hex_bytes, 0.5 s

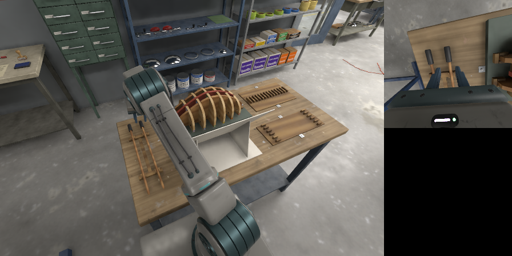R -271 665 666, -13 99 4, 93 11 34, 36. Base. Camera 1609, 0 74 67, 100 0 0

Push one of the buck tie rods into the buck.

9CA5B27B572A9B5753ACC800800800
